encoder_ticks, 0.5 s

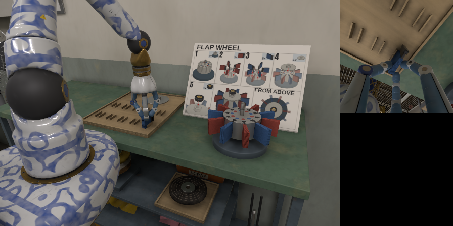R joints -38 27 -47 128 33 37 54, 411 -19 60, 0 -1 -100, 5 -100 1, 23, tips 0 -19 147, 17 9 147, -17 10 147. Torso joints 501. Base. Camera -208 -443 411, 80 42 -43, 45 -89 -5
1613,2358,1510,3505,2424,2474,2663,23,0,-19,147,17,9,147,-17,10,147,501,0,0,2048

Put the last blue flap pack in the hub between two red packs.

1628,2369,1525,3507,2442,2461,2650,13,0,-18,146,14,8,146,-8,5,146,501,0,0,2048
